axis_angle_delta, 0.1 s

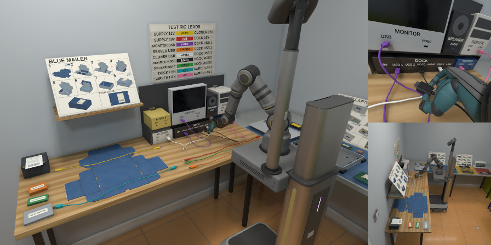R 508 103 73, 33 46 -82, 82 -58 1, 9, tips 14 23 91, 15 51 93, 5 38 52. Base. Camera -637 930 753, 80 -45 -40, -50 -87 -1

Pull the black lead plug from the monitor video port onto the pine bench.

position: -3.2 2.2 -1.9; rotation: 0.02 0.03 1.00 11.5; gripper: 0.0; thumb: 0.1 1.2 -0.6; index: 0.4 -1.7 -1.0; middle: 0.0 0.0 0.0
base: 0.0 0.0 0.0
